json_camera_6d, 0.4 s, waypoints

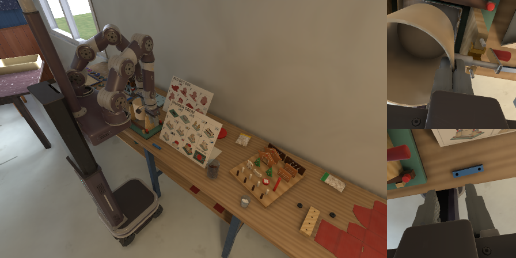R -257 -41 1295, 0 75 66, 75 43 -50, 36. L -338 -162 1389, -1 76 65, 76 43 -49, 6. Base. Camera 993, 0 -76 -65
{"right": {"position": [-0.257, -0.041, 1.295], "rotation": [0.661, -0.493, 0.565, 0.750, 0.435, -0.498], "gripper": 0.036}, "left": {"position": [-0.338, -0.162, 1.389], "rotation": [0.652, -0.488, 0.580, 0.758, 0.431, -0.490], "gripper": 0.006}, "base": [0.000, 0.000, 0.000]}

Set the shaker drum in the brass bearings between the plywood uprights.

{"right": {"position": [-0.257, -0.042, 1.295], "rotation": [0.661, -0.494, 0.565, 0.751, 0.434, -0.498], "gripper": 0.036}, "left": {"position": [-0.339, -0.161, 1.390], "rotation": [0.651, -0.490, 0.580, 0.759, 0.434, -0.486], "gripper": 0.000}, "base": [0.000, 0.000, 0.000]}
